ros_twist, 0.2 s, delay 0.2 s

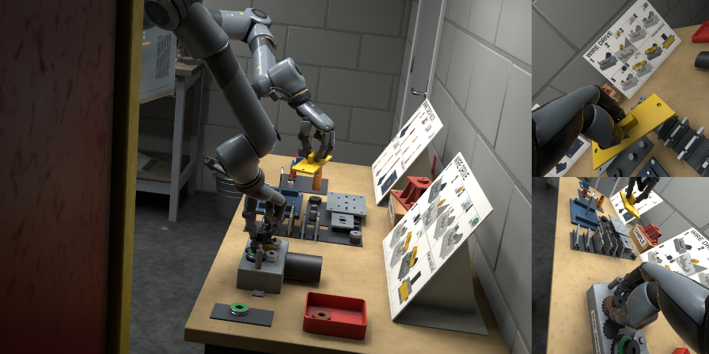R 483 -125 937, 0 0 -100, 49 87 0, 22, tips 17 27 123, 25 66 126, 6 65 125, -13 42 57. L 507 192 1045, 0 0 -100, -100 5 0, 7, tips 17 -33 123, 24 -57 125, 6 -57 124, -14 -43 56. Base. Camera 929 -1528 1534, -29 91 -30, 94 33 10

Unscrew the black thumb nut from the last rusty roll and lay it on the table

right_twist: {linear: {x: 0.000, y: 0.005, z: 0.026}, angular: {x: 0.00, y: 0.00, z: -1.68}}
right_gripper: {position: 0.033}
right_thumb: {thumb_x: 0.000, thumb_y: 0.005, thumb_z: 0.000}
right_index: {index_x: 0.001, index_y: -0.009, index_z: 0.000}
right_middle: {middle_x: 0.000, middle_y: 0.000, middle_z: 0.000}
right_ring: {ring_x: 0.000, ring_y: -0.002, ring_z: 0.016}
left_twist: {linear: {x: 0.000, y: 0.000, z: 0.000}, angular: {x: 0.00, y: 0.00, z: 0.00}}
left_gripper: {position: 0.000}
left_thumb: {thumb_x: 0.000, thumb_y: 0.000, thumb_z: 0.000}
left_index: {index_x: 0.000, index_y: 0.000, index_z: 0.000}
left_middle: {middle_x: 0.000, middle_y: 0.000, middle_z: 0.000}
left_ring: {ring_x: 0.000, ring_y: 0.000, ring_z: 0.000}
cmd_vel: {linear: {x: 0.000, y: 0.000}, angular: {z: 0.00}}
